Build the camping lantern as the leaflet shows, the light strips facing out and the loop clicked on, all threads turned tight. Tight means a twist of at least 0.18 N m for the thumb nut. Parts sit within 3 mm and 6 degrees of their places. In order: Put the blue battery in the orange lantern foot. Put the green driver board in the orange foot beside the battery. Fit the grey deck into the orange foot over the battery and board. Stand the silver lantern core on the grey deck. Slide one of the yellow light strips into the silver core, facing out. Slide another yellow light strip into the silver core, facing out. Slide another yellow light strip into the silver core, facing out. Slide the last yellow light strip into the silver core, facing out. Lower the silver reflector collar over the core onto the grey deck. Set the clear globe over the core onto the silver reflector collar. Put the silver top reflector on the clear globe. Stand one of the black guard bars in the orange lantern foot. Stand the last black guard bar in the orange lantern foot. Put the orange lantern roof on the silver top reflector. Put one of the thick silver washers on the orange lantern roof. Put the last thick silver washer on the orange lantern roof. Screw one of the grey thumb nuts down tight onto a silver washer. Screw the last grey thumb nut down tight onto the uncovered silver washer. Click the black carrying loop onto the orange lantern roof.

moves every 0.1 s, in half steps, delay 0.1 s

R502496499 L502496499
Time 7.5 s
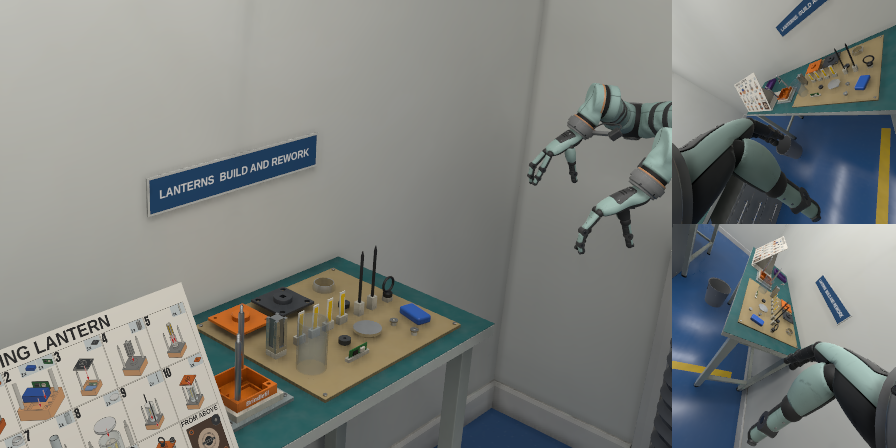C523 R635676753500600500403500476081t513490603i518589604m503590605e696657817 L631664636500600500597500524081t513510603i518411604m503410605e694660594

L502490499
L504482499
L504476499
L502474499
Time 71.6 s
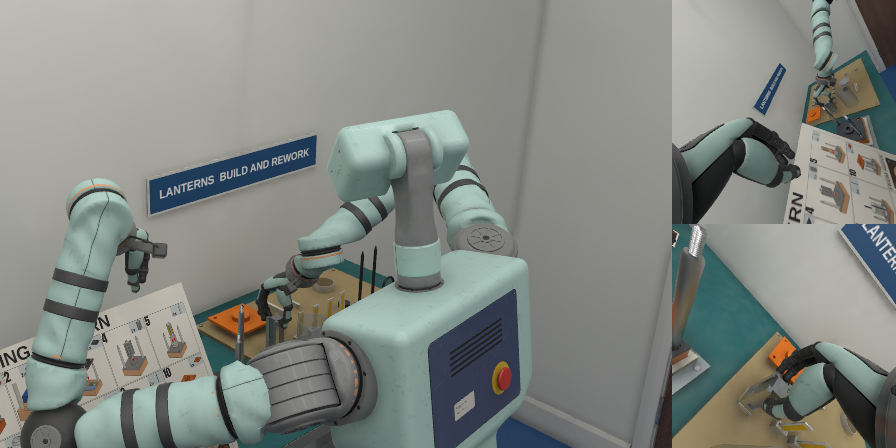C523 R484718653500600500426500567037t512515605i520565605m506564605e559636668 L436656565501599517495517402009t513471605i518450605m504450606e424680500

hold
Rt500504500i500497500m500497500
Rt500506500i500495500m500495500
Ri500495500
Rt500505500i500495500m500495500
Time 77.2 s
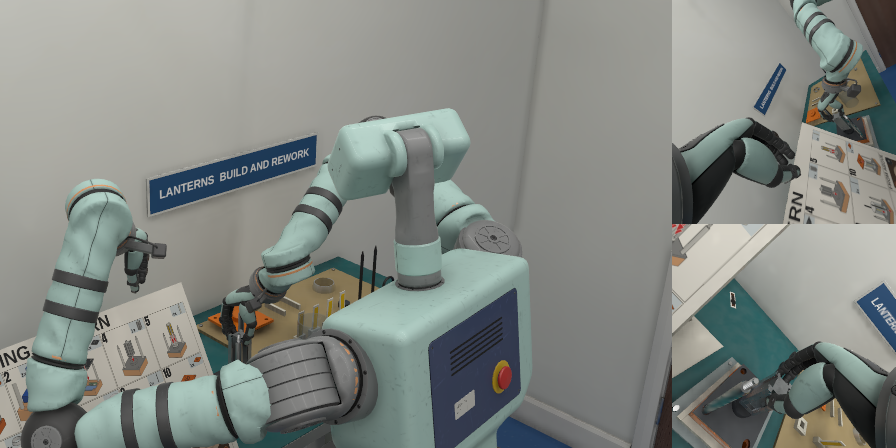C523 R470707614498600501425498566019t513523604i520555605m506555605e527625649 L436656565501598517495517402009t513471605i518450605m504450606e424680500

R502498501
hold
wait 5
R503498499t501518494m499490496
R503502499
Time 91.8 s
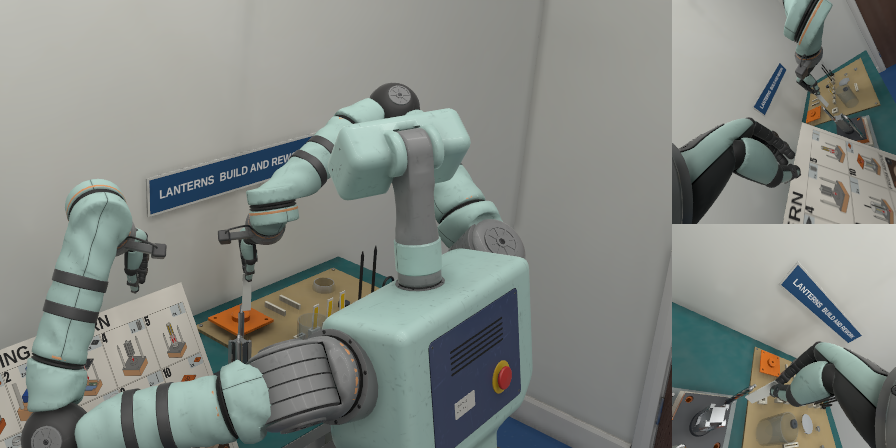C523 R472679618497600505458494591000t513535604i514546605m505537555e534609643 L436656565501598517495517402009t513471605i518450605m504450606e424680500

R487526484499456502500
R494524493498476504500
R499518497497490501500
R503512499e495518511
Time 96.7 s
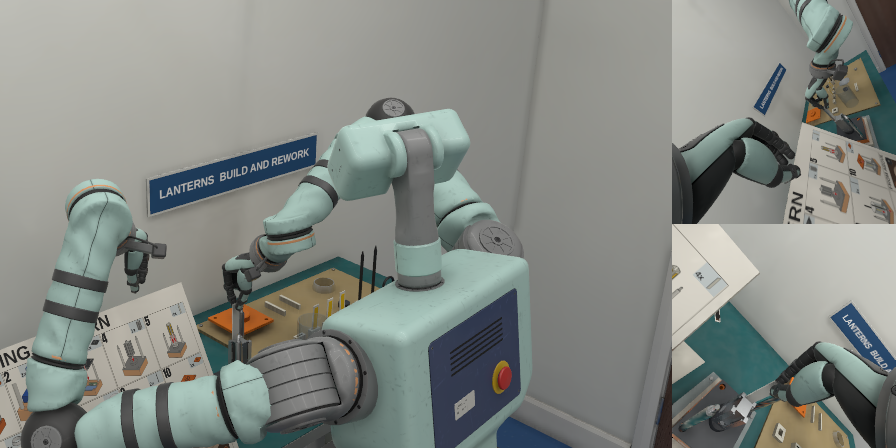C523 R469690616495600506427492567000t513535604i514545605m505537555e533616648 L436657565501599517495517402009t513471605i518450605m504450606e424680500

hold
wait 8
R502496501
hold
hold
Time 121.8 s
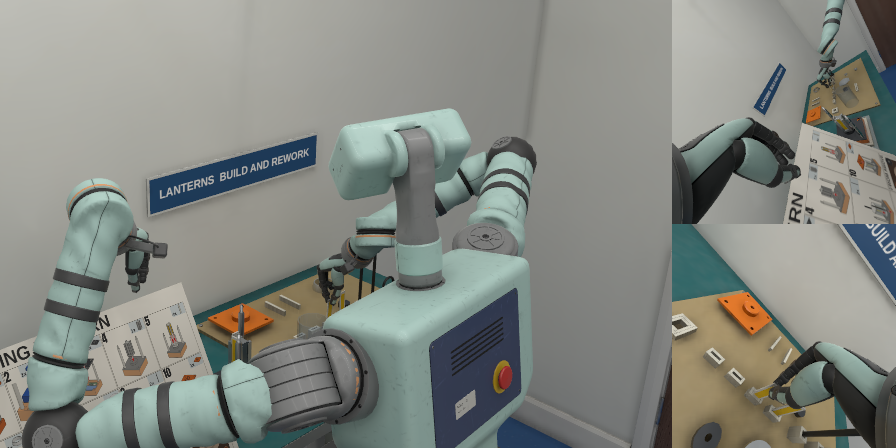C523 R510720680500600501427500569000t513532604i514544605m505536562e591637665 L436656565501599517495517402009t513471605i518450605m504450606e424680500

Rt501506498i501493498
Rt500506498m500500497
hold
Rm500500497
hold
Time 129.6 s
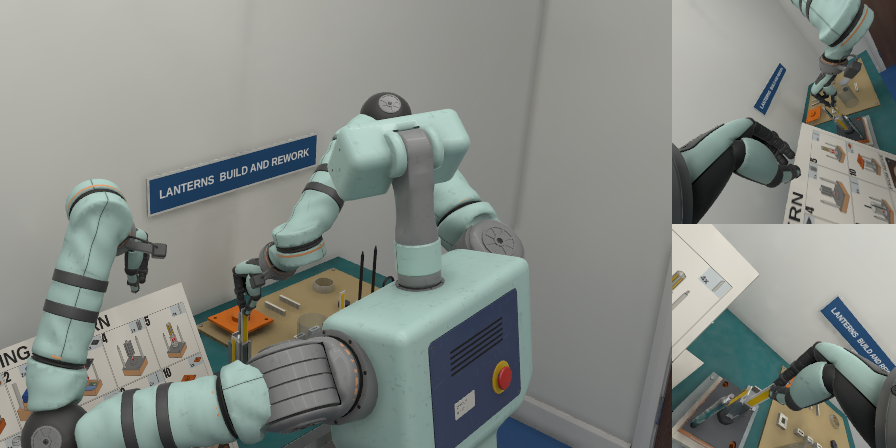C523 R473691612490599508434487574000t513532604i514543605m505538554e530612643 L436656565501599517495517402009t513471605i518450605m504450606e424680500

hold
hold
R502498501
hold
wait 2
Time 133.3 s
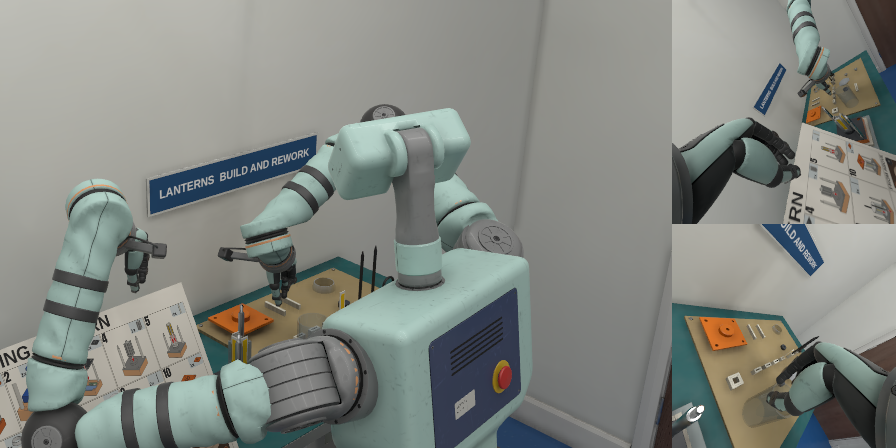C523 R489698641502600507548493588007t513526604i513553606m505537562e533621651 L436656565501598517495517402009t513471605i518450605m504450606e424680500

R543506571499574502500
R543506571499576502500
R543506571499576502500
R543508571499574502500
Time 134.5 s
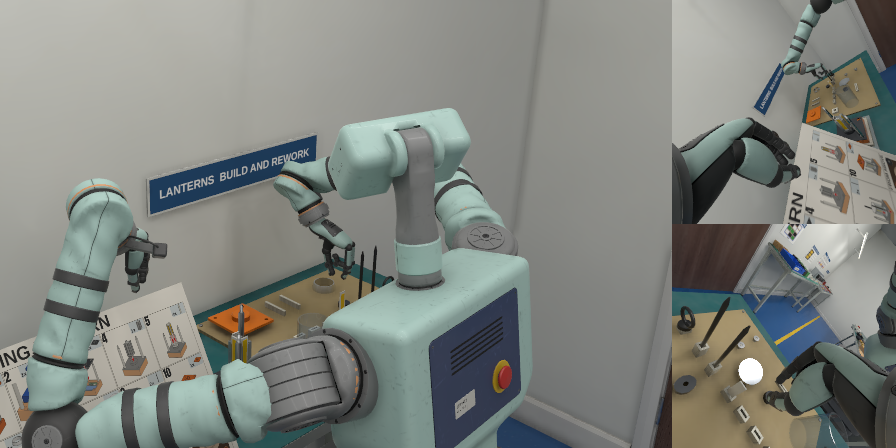C523 R514707684501600500583499444007t513526604i513553606m505537562e555639668 L436656565501599517495517402009t513471605i518450605m504450606e424680500

R510528513502512501500
R502520501
R500512496
R502504496500498500500
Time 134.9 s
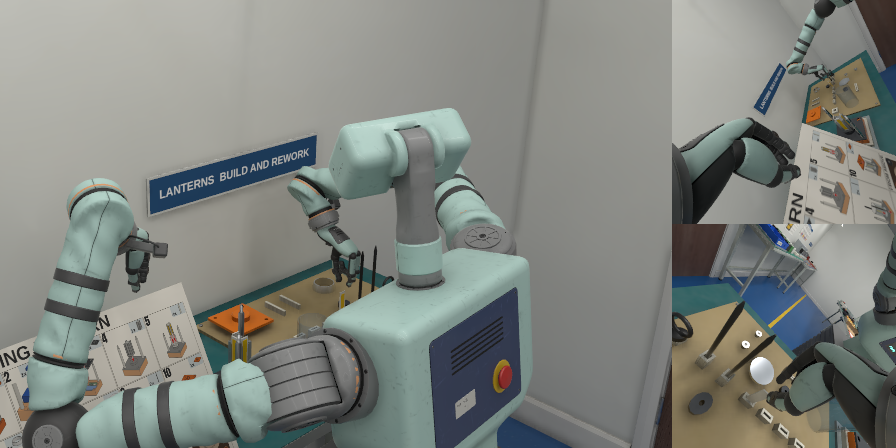C523 R517713689500600500573500431007t513526604i513553606m505537562e557644669 L436656565501599517495517402009t513471605i518450605m504450606e424680500

hold
hold
R501496498
hold
hold
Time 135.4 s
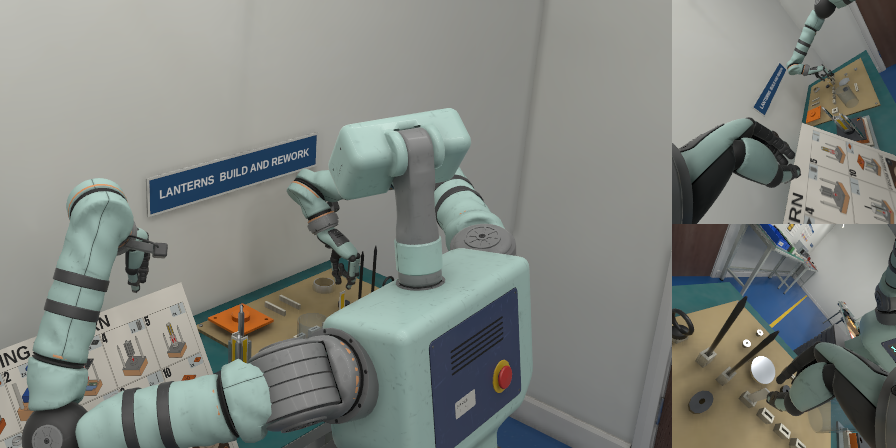C523 R517714689500600500573500432007t513526604i513553606m505537562e557644669 L436656565501599517495517402009t513471605i518450605m504450606e424680500

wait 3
R502496496
hold
hold
R499510497
R499520497
R501520498
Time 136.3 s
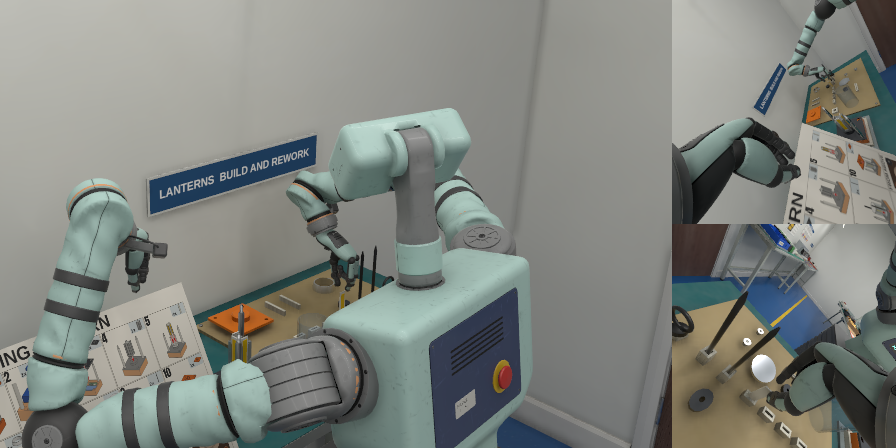C523 R517716688500600500573500432007t513526604i513553606m505537562e556646669 L436656565501599517495517402009t513471605i518450605m504450606e424680500

R501516498
R502510496
R502504496
R503500499
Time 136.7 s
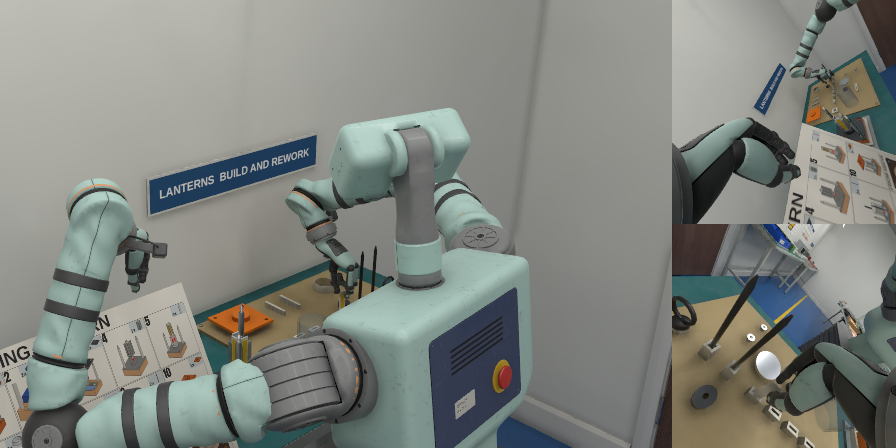C523 R517720688500600500573500432007t513526604i513553606m505537562e555648669 L436656565501599517495517402009t513471605i518450605m504450606e424680500

hold
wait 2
Rt500504500i500495500
hold
Rt500504500i501494500
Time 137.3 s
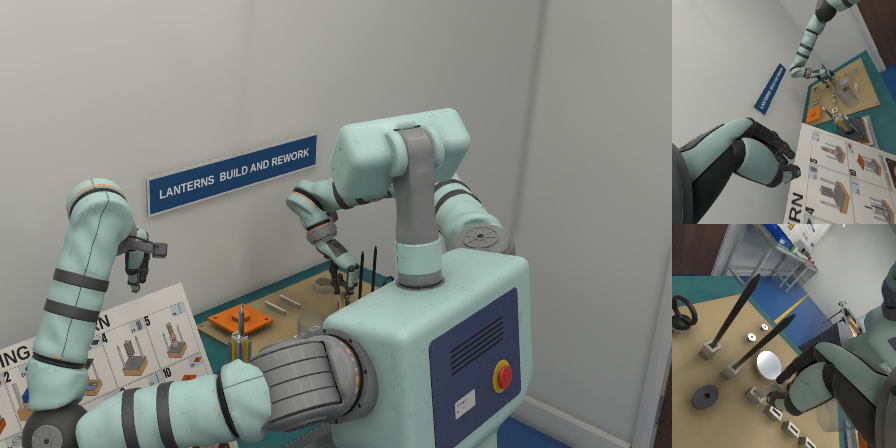C523 R517720688500600500573500432004t513528604i513551606m505537562e555648669 L436656565501599517495517402009t513471605i518450605m504450606e424680500

Rt500504500i501494500
Rt500504500i501494499
Rt500504500
hold
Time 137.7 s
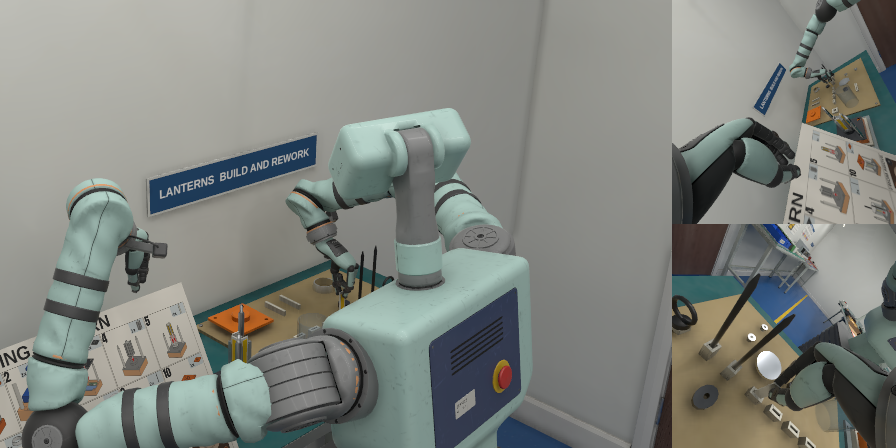C523 R517720688500600500573500432000t513532604i514544606m505537562e555648669 L436656565501599517495517402009t513471605i518450605m504450606e424680500

Rt500503499i500496499
Rt501506498i501492498m500500497
hold
Rt501507498i502492497
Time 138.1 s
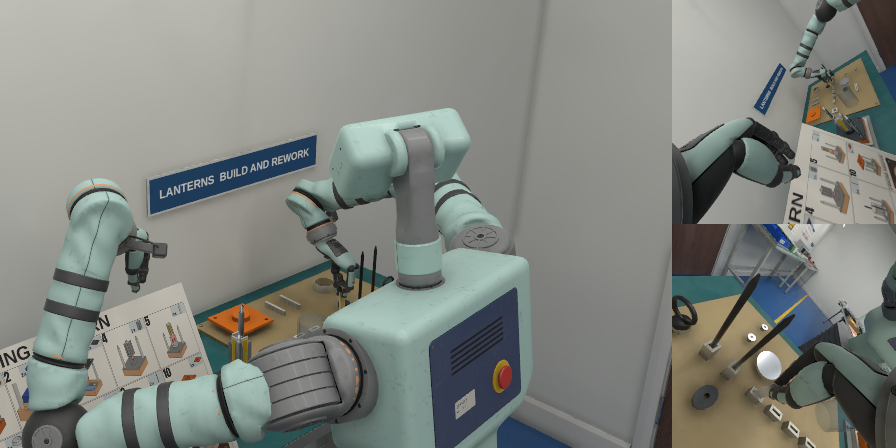C523 R517720688500600500573500432000t513533604i514543606m505537560e555648669 L436656565501599517495517402009t513471605i518450605m504450606e424680500

R502490496m500500497
R502474496
R500458496m500500497
R499450493
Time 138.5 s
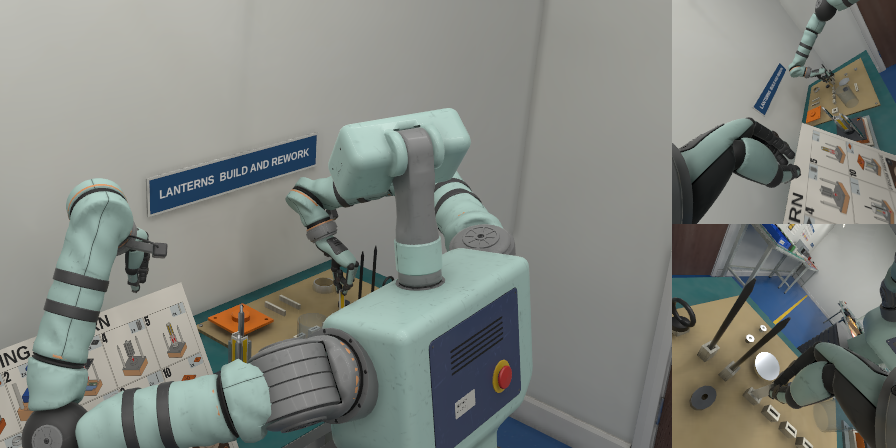C523 R516716688500600500573500432000t513533605i515543605m505537557e556645669 L436656565501599517495517402009t513471605i518450605m504450606e424680500

R491444481500490500500m500500498
R478438460498472499500
R465436439499458497500
R458442425501452498500
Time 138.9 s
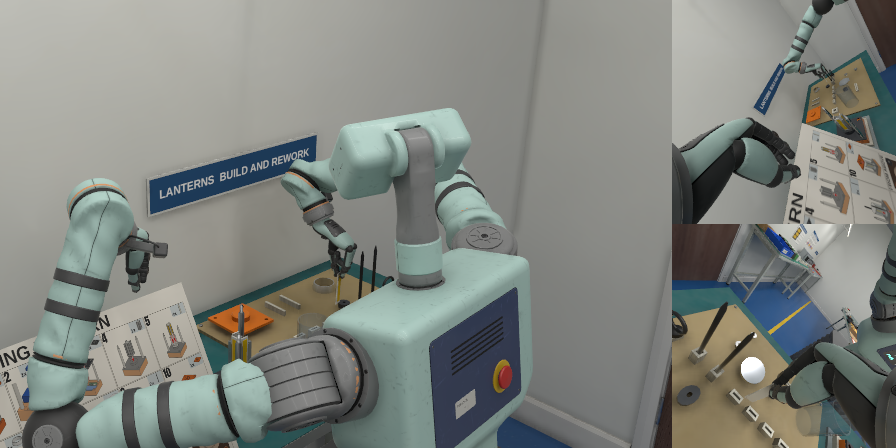C523 R513704682500600500582500443000t513533604i515543605m505537555e554636667 L436656565501599517495517402009t513471605i518450605m504450606e424680500

R454450419499452497500
R451456416499454497500
R451462416499454497500e448478473
R452464414499454497500e444476467
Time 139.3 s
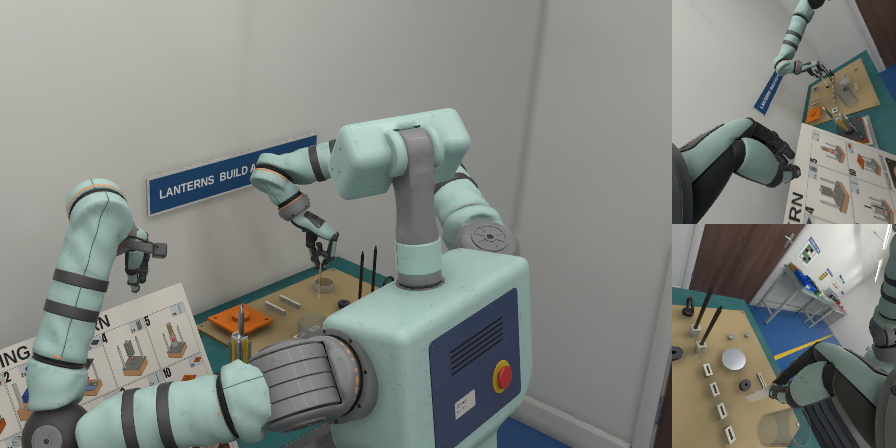C523 R502694664502600501597498476000t513533604i515543605m505537555e545628661 L436656565501599517495517402009t513471605i518450605m504450606e424680500

R450468413501454498500e441472459
R450470413501454498500
R450472413499454497500
R450474413498454499500
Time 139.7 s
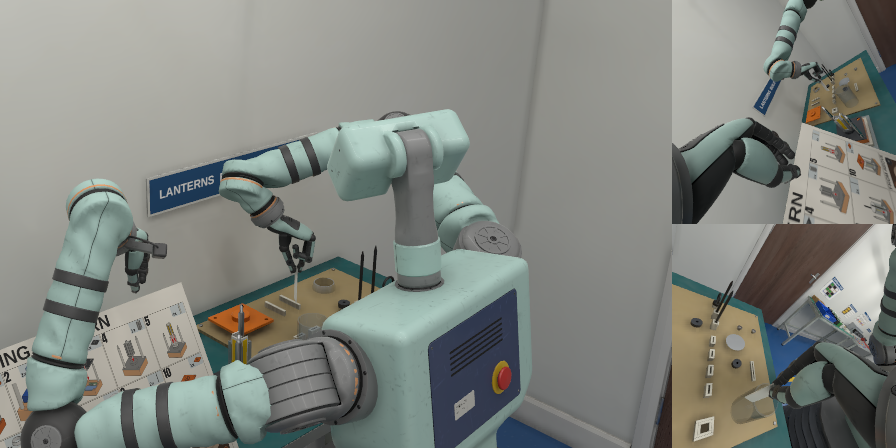C523 R491687646504600502599496512000t513533604i515543605m505537555e532622651 L436656565501599517495517402009t513471605i518450605m504450606e424680500

R450478413500452500500
R449480412500452500500
R451486416501452498500
R457494423503452499500
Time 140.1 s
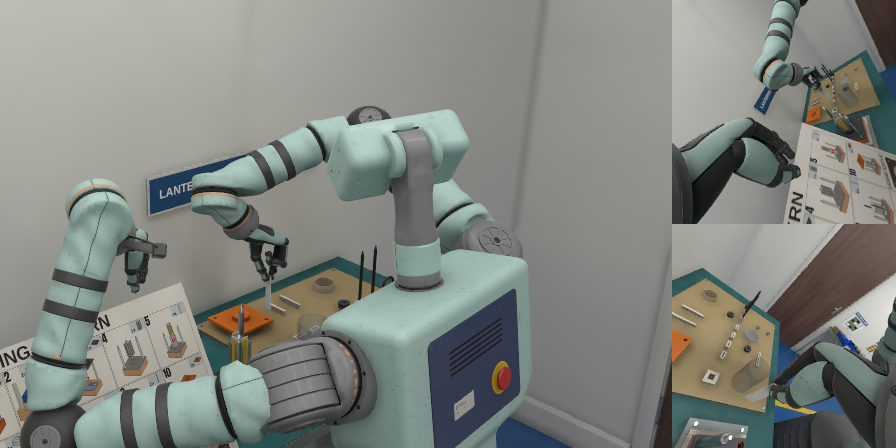C523 R480683628504600504590495543000t513533604i515543605m505537555e522618640 L436656565501599517495517402009t513471605i518450605m504450606e424680500

R468502443502462501500
R484510467499480502500t502507498i500493498m500500499
R495514487
R501512498
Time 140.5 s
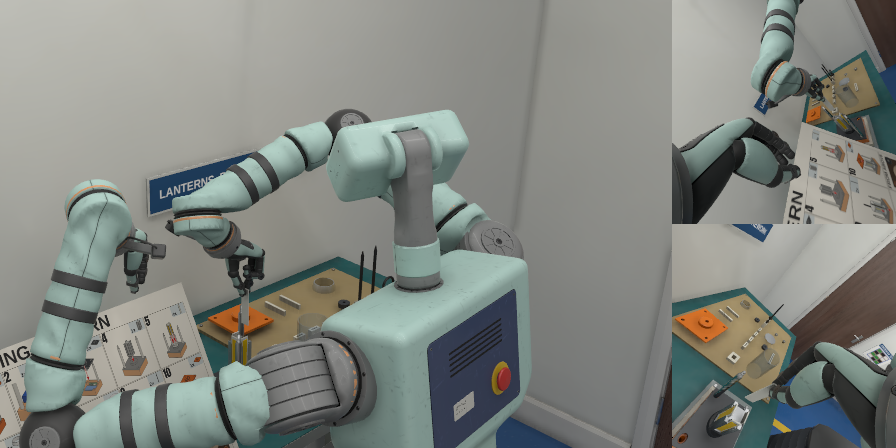C523 R472685615503600506575494566000t513533604i515543606m505537554e514618628 L436656565501598517495517402009t513471605i518450605m504450606e424680500

R502506501
R503502499
hold
hold
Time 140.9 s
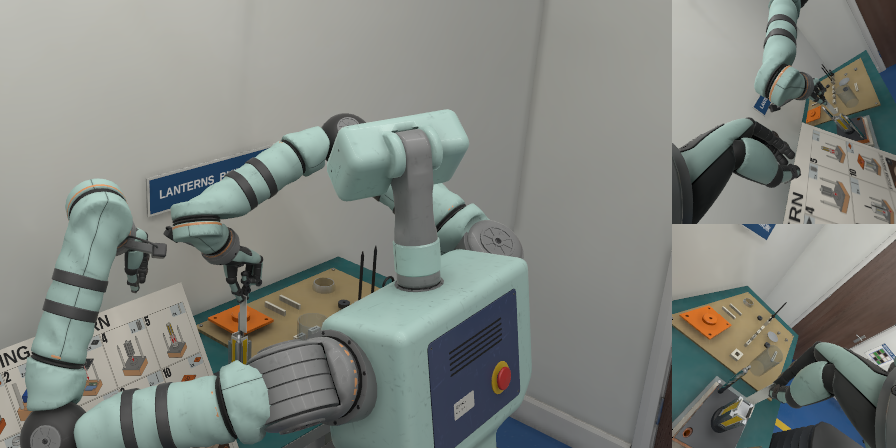C523 R472686615503600506575494566000t513533605i514543606m505537554e513619628 L436656565501598517495517402009t513471605i518450605m504450606e424680500

hold
hold
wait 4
R506496502
hold
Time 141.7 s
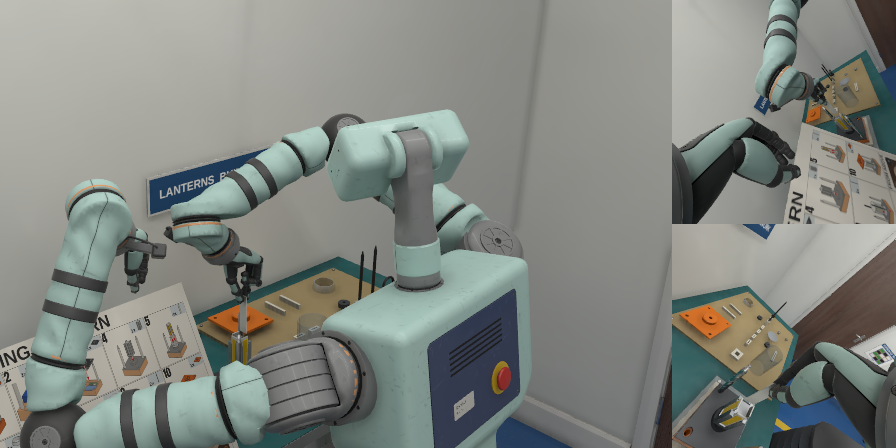C523 R472686615503600506575494566000t513533605i514543606m505537554e514618629 L436656565501598517495517402009t513471605i518450605m504450606e424680500

hold
hold
R504500502500504500500
R506504502498508499500
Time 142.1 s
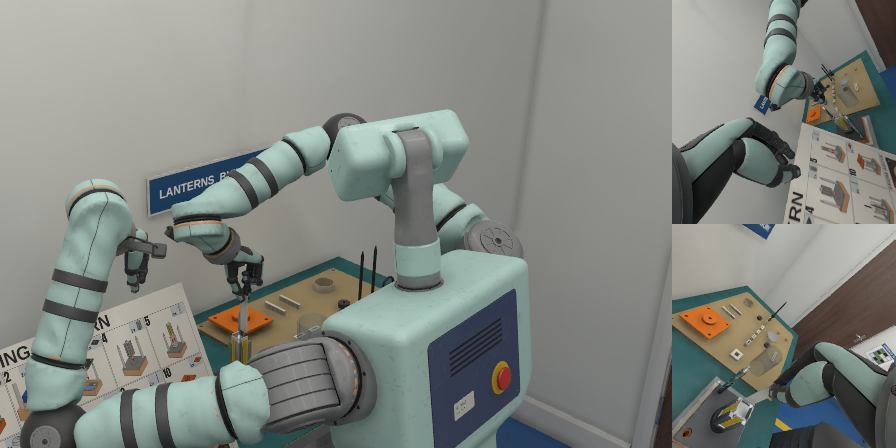C523 R472686615503600506576494565000t513533605i514543606m505537554e514619629 L436656565501598517495517402009t513471605i518450605m504450606e424680500

R506506502497508501500
R506504502499508502500e497516512
R506506502
R504506502
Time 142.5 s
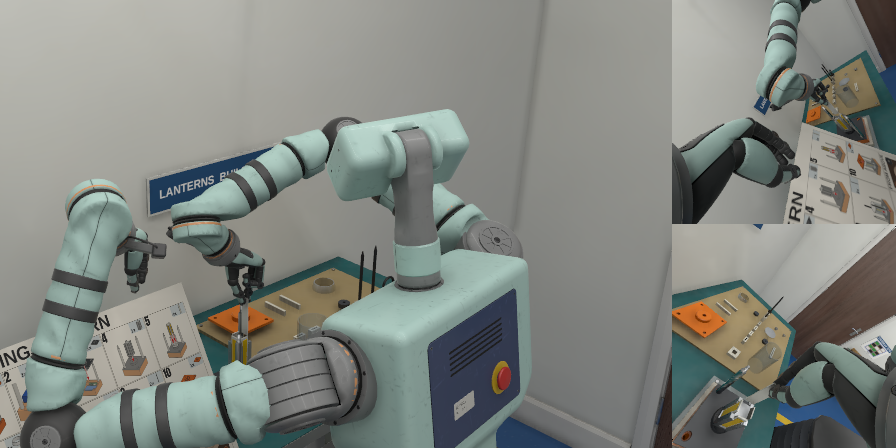C523 R473688616503600505579495561000t513533605i514543606m505537554e513621631 L436656565501598517495517402009t513471605i518450605m504450606e424680500

R504506500
R504504500
hold
hold
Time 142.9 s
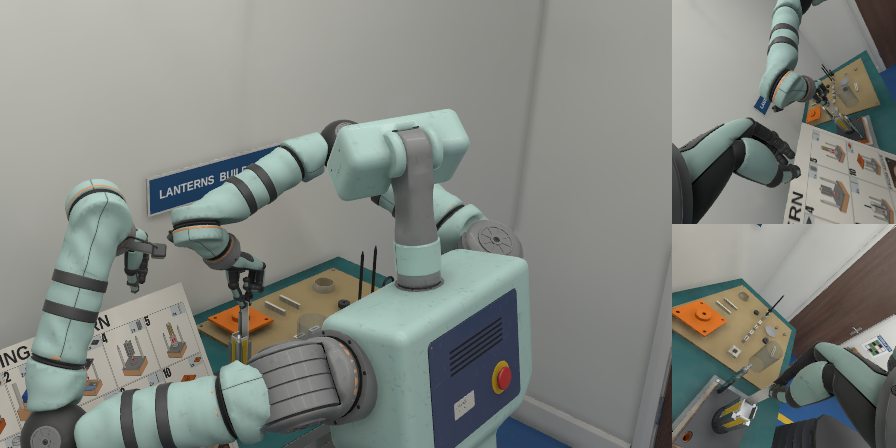C523 R473690616503600505579495561000t513533605i514543606m505537554e513622632 L436656565501598517495517402009t513471605i518450605m504450606e424680500

hold
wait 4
R503498499500494500500
R503498499499488502500
R503498499499488502500
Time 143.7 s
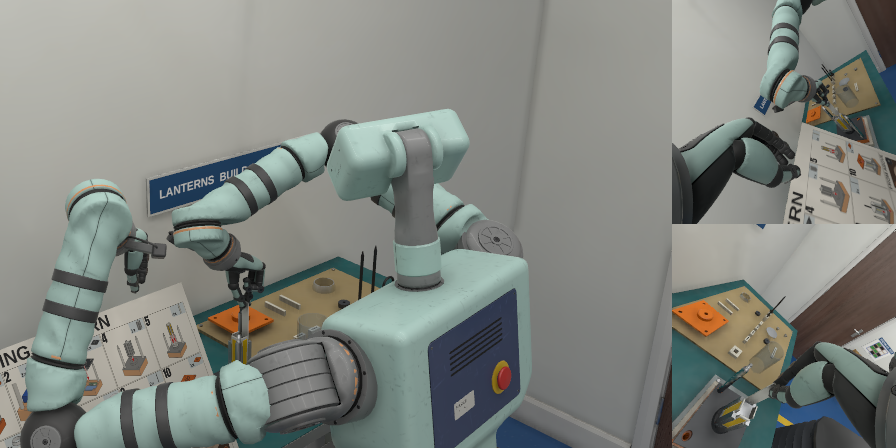C523 R473690616502600505576495565000t513533605i514543606m505537554e513622632 L436657565501598517495517402009t513471605i518450605m504450606e424680500

R503498499500490500500
hold
hold
hold
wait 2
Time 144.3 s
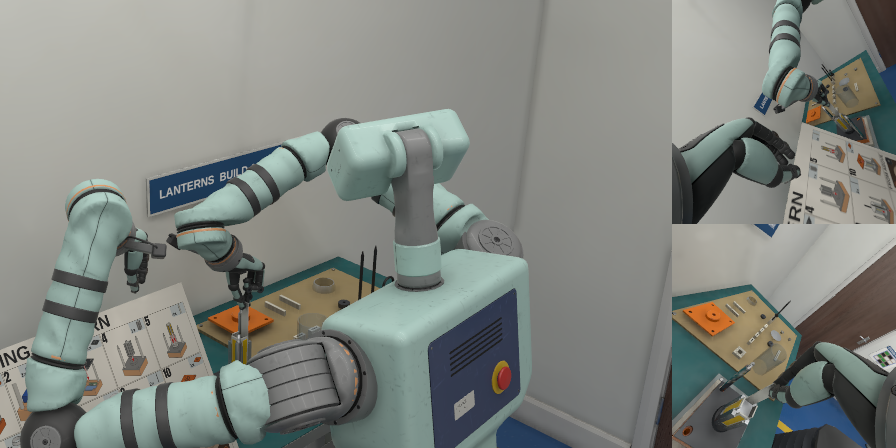C523 R473690615502600505573495568000t513533605i514543606m505537554e513621631 L436656565501598517495517402009t513471605i518450605m504450606e424680500

hold
hold
R504496502
R504496502499502502500
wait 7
R504498500502498501500
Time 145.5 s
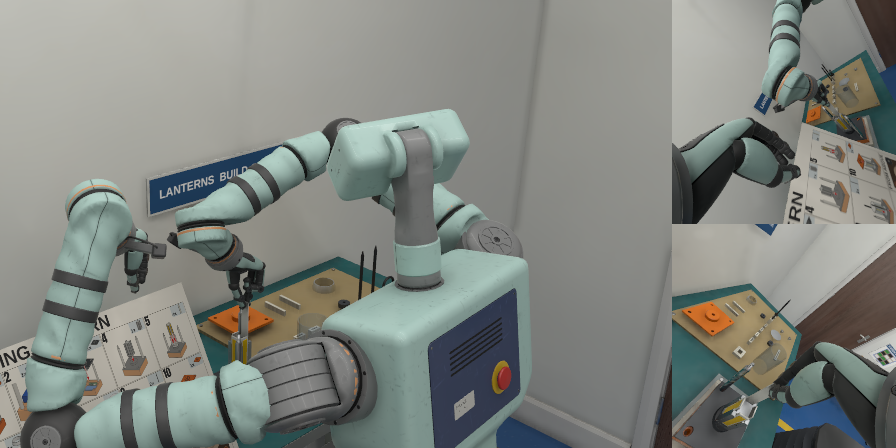C523 R473690616502600504574496567000t513533605i514543606m505537554e514621632 L436656565501598517495517402009t513471605i518450605m504450606e424680500

R504500500502494501500t501508497i501494498
R503504499
R502506501
R502506501
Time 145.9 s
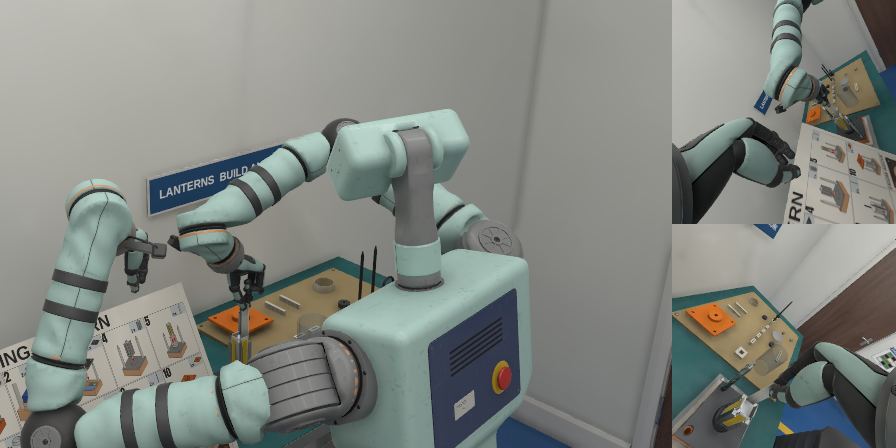C523 R473691616501600505572495569000t513533604i514543606m505537554e513622632 L436656565501598517495517402009t513471605i518450605m504450606e424680500

R504504502
hold
R504498500
hold
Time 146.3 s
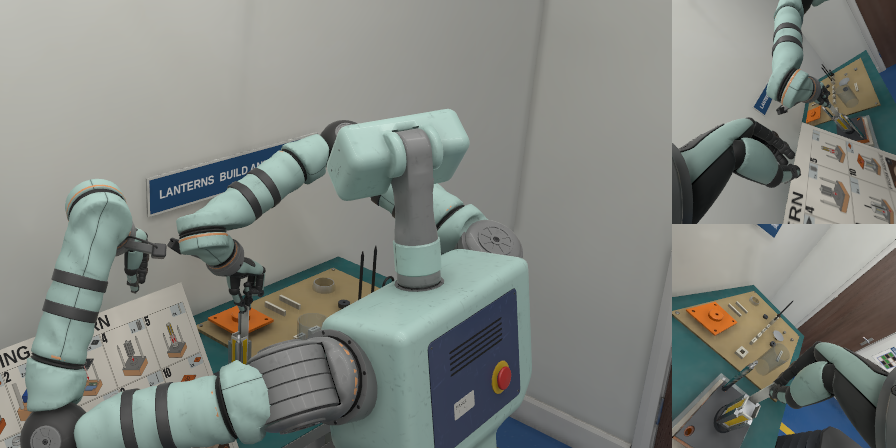C523 R473692616501600505572495569000t513533604i514543606m505537554e513622632 L436656565501598517495517402009t513471605i518450605m504450606e424680500

R503498499
hold
hold
hold
hold
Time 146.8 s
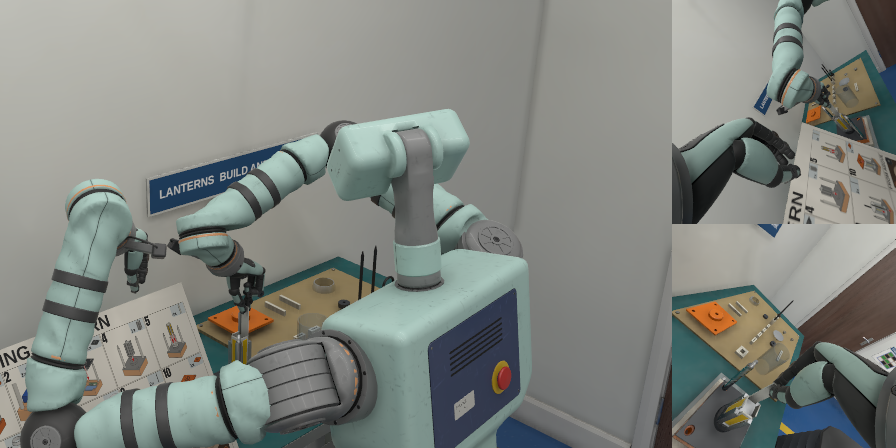C523 R473692616501600505572495569000t513533604i514543606m505537554e513622632 L436656565501598517495517402009t513471605i518450605m504450606e424680500

R502500501499500497500
R502514501
R502528501
R502534501
R504536500
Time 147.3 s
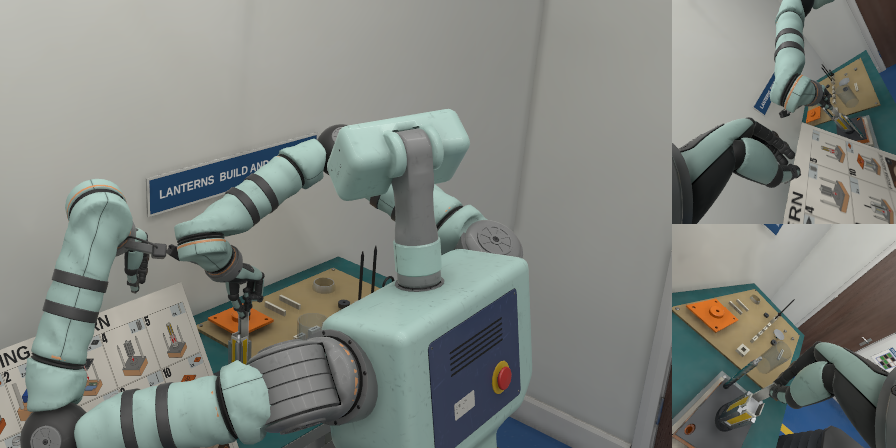C523 R473697616503600505572495569000t513533604i514543606m505537554e511626632 L436656565501598517495517402009t513471605i518450605m504450606e424680500

R504534500
R503528499
R502518501
R504510502
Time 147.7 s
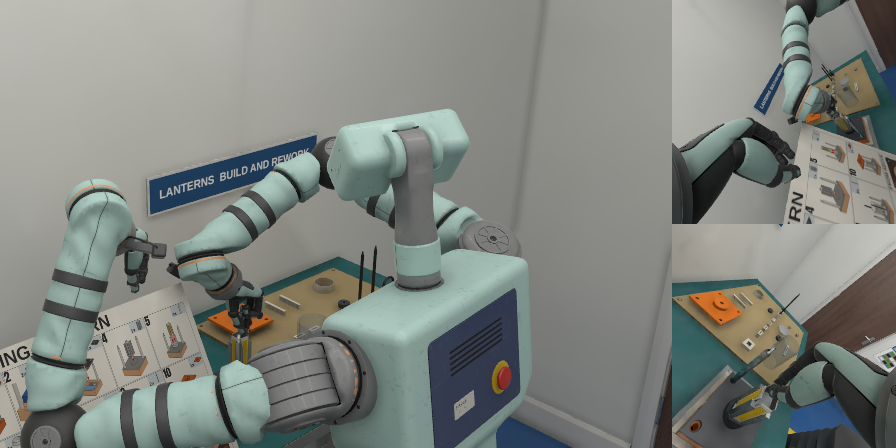C523 R473704616503600505572495569000t513533604i514543606m505537554e510631633 L436656565501598517495517402009t513471605i518450605m504450606e424680500

hold
hold
hold
R503498499500502500500t501504499i500496499
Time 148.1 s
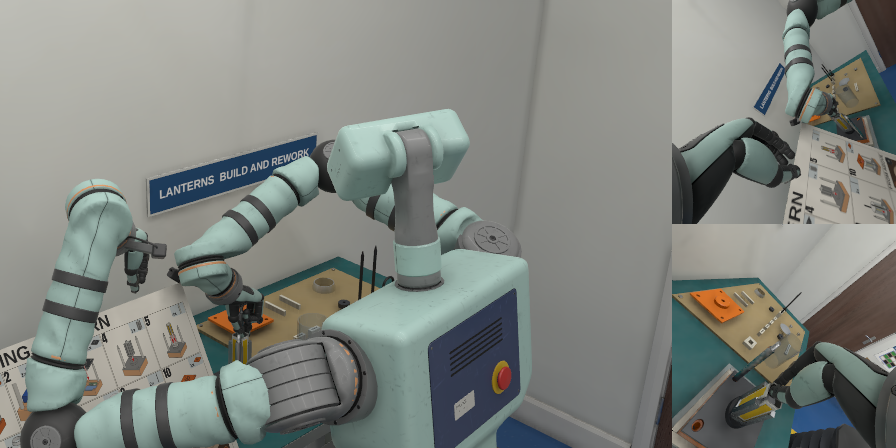C523 R473705616503600505572495569000t513534604i514544606m505537554e509632633 L436656565501598517495517402009t513471605i518450605m504450606e424680500

Rt500501500i500499500
Rt500499500i500501500
Rt500498500i500502500
R502490501t500497500i500502500
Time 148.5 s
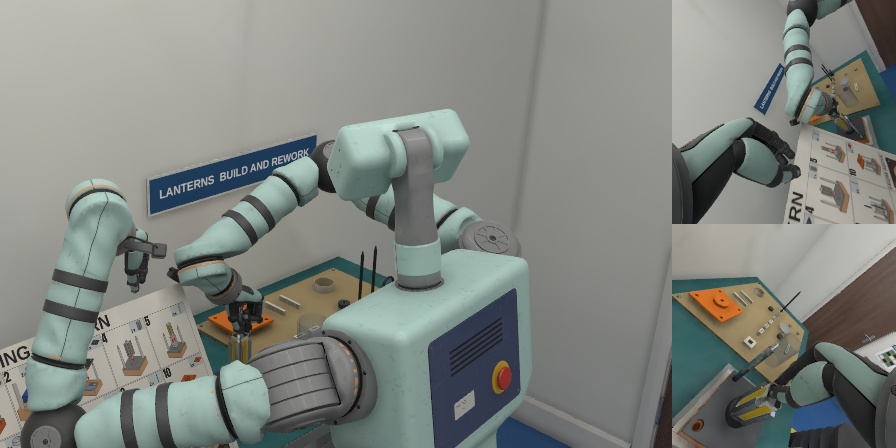C523 R473705616503600505573495568000t513533604i514544606m505537554e509632633 L436656565501598517495517402009t513471605i518450605m504450606e424680500

R502482501t500497500i500504500
R504480502t500493500i499512500m500500503
R504482500t500493500i498514499m500500505
R504486500t500496500i499508499m500499506
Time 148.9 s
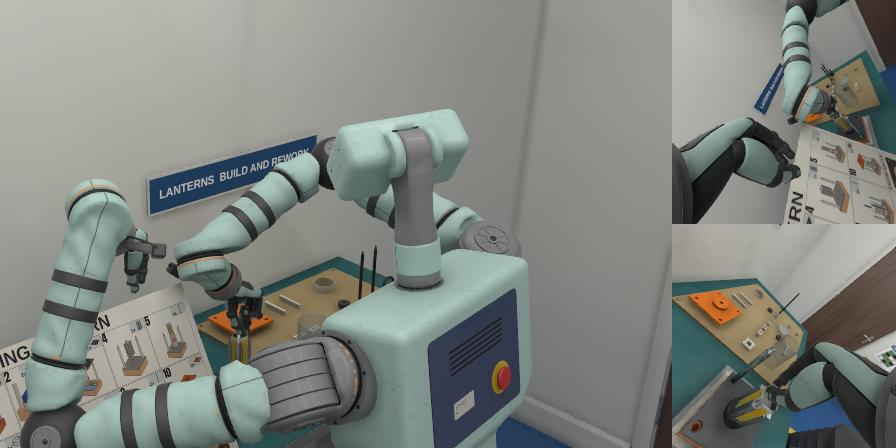C523 R473702616503600505573495568003t513527604i514549606m505537555e510629633 L436656565501598517495517402009t513471605i518450605m504450606e424680500

R503490499t500501500i499502499
Rt500502500m500499503
Ri500498500m500500502
hold
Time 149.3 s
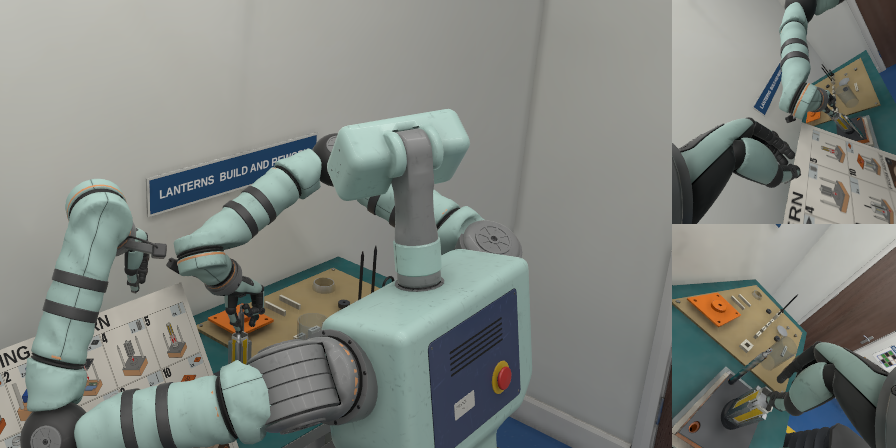C523 R473701615503600505573495568006t513526604i513554605m505536561e510628632 L436656565501598517495517402009t513471605i518450605m504450606e424680500

Rm500501501
R506494502t500496500i500503500
R511482509t500491500i500509500
R517468521t500486500i499514500
R527460544503502503500t500483500i499517500
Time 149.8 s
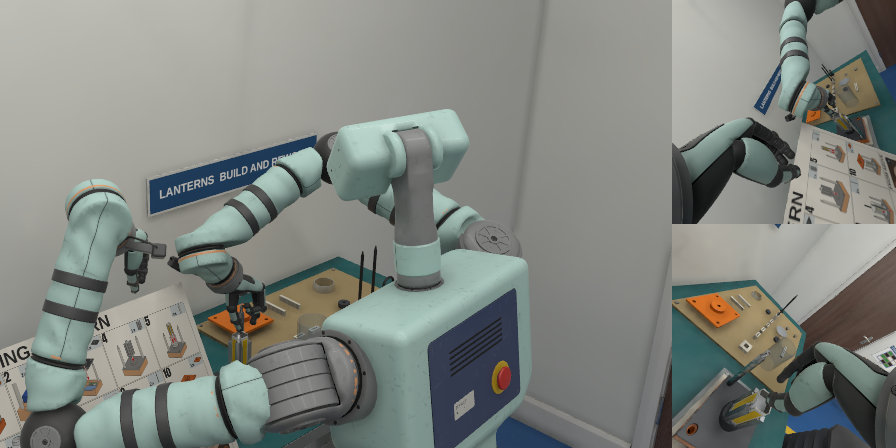C523 R474698617503600505573495569014t513521605i513558605m505537562e513625634 L436657565501598517495517402009t513471605i518450605m504450606e424680500

R538462564506504507500t500485500i500514500e550474546
R540474578508508508500
R538486584511510509500
R535498589513510510500
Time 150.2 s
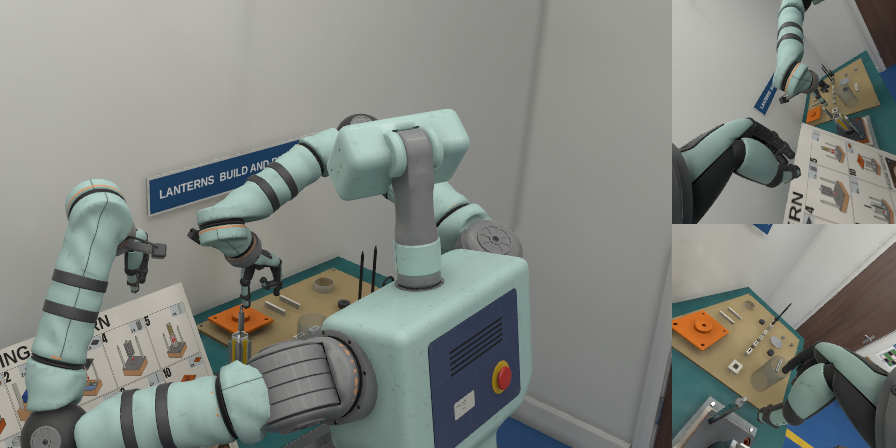C523 R480692629499600508575496566037t512505605i513574605m505537562e522621642 L436656565501598517495517402009t513471605i518450605m504450606e424680500

R535506591512512512500
R535510591512512512500
R536514594513512510500
R536518594515512511500
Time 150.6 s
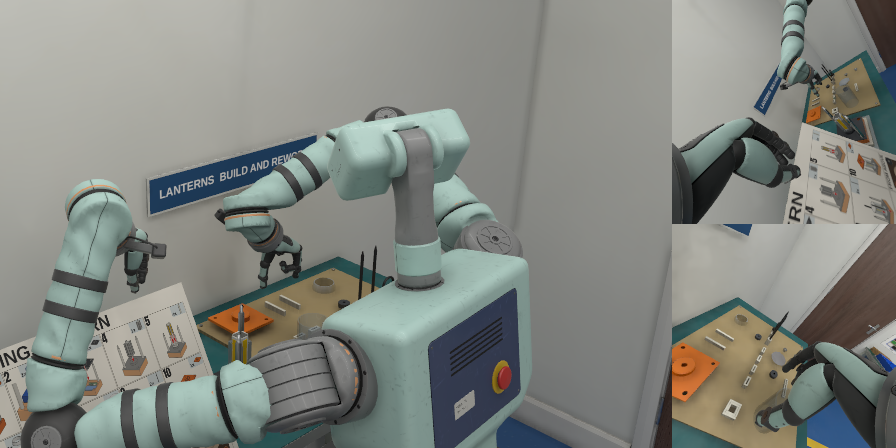C523 R488694653490598519581497558040t512504605i513575605m505537562e536621654 L436656565501598517495517402009t513471605i518450605m504450606e424680500

R532522592515512511500
R530524592516510509500
R530526592516510509500e533532530
R528526591515512511500
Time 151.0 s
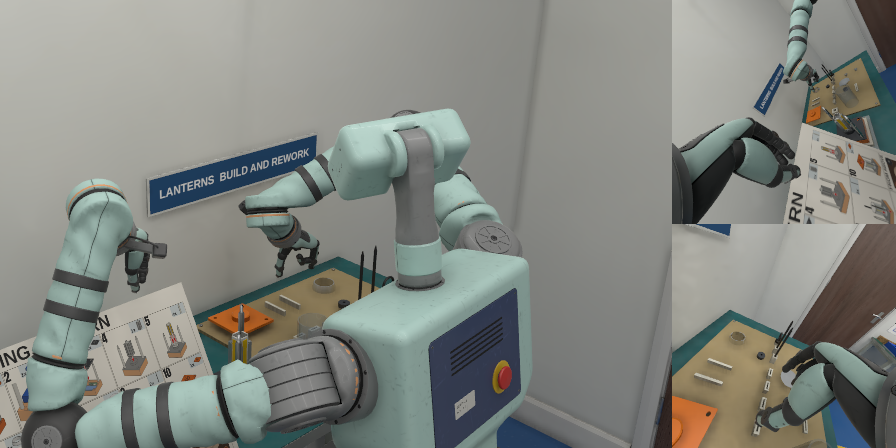C523 R494699674485594530586497550040t513504605i513575605m505537562e545626660 L436656565501598517495517402009t513471605i518450605m504450606e424680500

R528528591515512511500
R527532588516512509500
R527532588516512509500
R525534587516510509500
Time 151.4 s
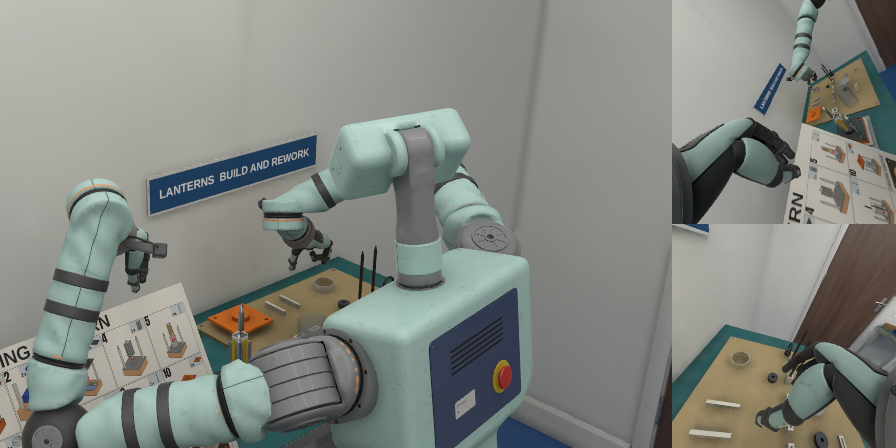C523 R500706694482589541591499542040t513504605i513575605m505537562e551633665 L436656565501599517495517402009t513471605i518450605m504450606e424680500

R525538587518510508500
R524542585518512508500
R521546581517512507500
R518550569513508506500
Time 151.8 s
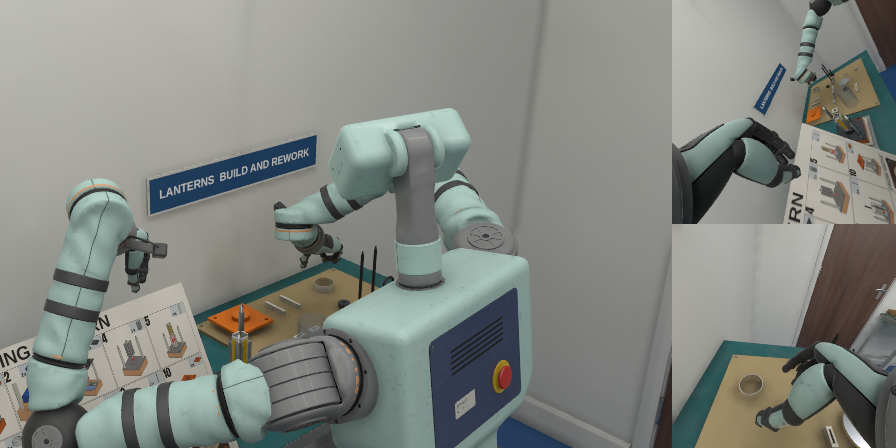C523 R506716714482583553594499533040t513504605i513575605m505537562e551643668 L436656565501599517495517402009t513471605i518450605m504450606e424680500

R516550555511506505500
R510540533
R502530512
R500518500
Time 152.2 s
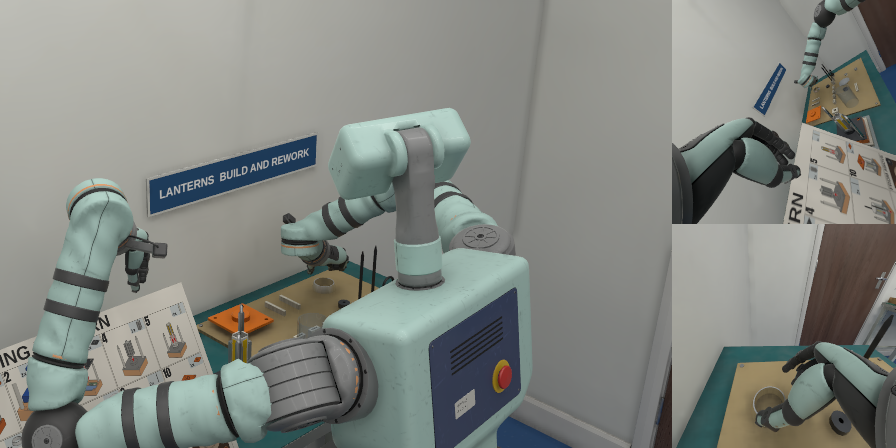C523 R508726725482579559596500529040t513504605i513575605m505537562e549652668 L436656565501599517495517402009t513471605i518450605m504450606e424680500

R499510497
R501502498
hold
hold
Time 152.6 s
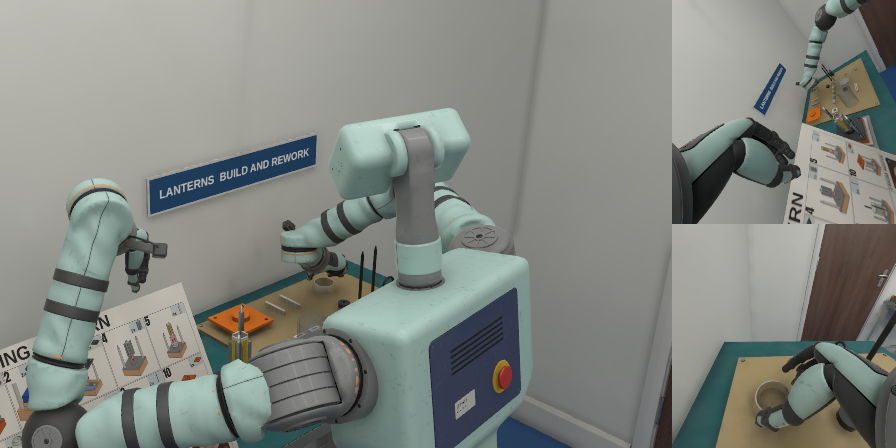C523 R508728725482579559596500530040t513504605i513575605m505537562e549653668 L436656565501599517495517402009t513471605i518450605m504450606e424680500

R501498498
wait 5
R502496496
hold
R501496498
hold
R501496498
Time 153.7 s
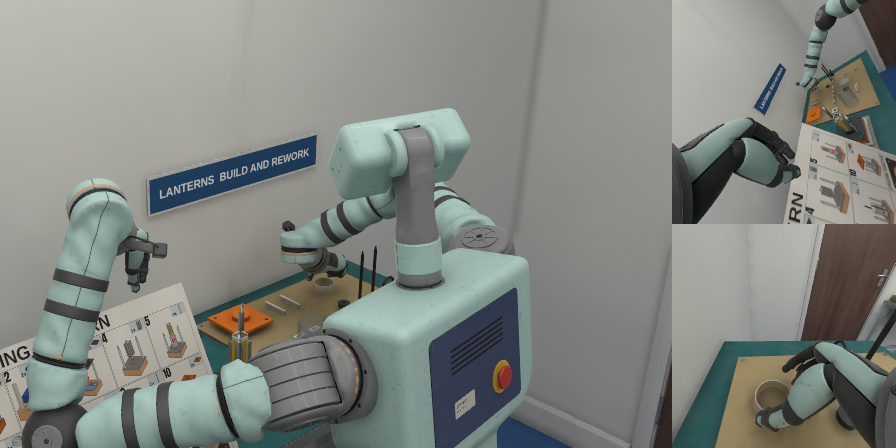C523 R508728725482579559596500530040t513504605i513575605m505537562e549653668 L436656565501599517495517402009t513471605i518450605m504450606e424680500

R501498498
R501508498
R501518498
R501520498
R501516498
